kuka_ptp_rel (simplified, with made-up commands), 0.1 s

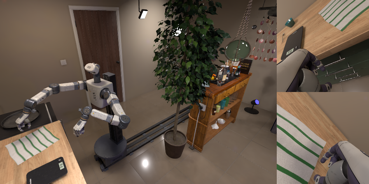R joints 99 14 -99 53 79 -59 39, 767 -81 985, 0 -1 -100, 100 10 0, 19, tips 15 22 124, 16 69 125, 7 43 74, -10 40 66, -22 39 59. L joints 33 64 -22 131 54 -90 47, 473 299 944, 0 -1 -100, -100 -3 0, 19, tips 15 -22 124, 16 -69 125, 6 -44 74, -10 -40 66, -21 -39 59. Torso joints 627. Base. Camera 833 1317 1801, -66 -61 -44, -67 75 -2

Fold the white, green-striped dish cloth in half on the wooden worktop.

R: PTP_REL {A1 -0.24, A2 0.04, A3 -0.01, A4 -0.03, A5 -0.19, A6 0.24, A7 0.04}
R: GRIP(20.0)
L: PTP_REL {A1 4.10, A2 -4.27, A3 -2.90, A4 -4.20, A5 -2.38, A6 -1.74, A7 -1.19}
L: GRIP(19.9)
L: SET_ring({ring_x 0.0, ring_y 0.1, ring_z 1.2})
